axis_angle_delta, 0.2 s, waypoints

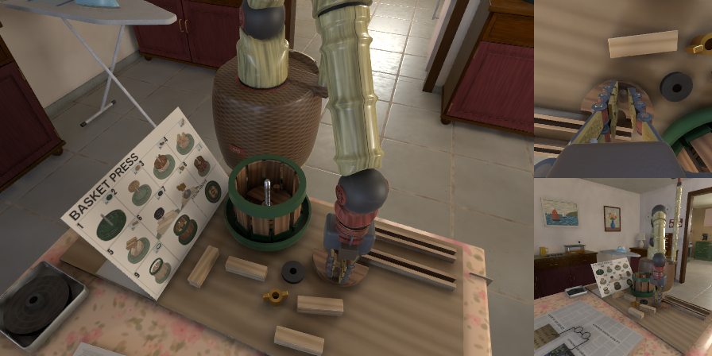R 456 463 842, -1 0 -100, 38 -93 0, 15. Base. Camera 852 516 1519, -60 -36 -71, -52 86 0

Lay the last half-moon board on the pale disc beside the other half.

position: 0.0 -0.4 4.4; rotation: -0.71 0.70 -0.03 0.3; gripper: 0.8
base: 0.0 0.0 0.0
